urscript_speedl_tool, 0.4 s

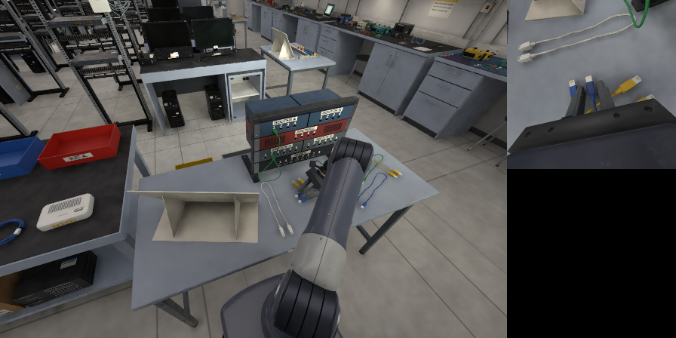R 228 732 574, -65 74 -20, -31 -1 95, 26. Base. Head -20 45. Camera 753, 0 71 71, 100 0 0

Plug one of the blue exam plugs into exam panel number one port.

speedl(in_tool([-0.003, 0.000, 0.002, 0.00, 0.00, 0.00]), a=5)
rq_move(255)
set_base([0.000, 0.000, 0.000])
set_head([0.00, 0.00])
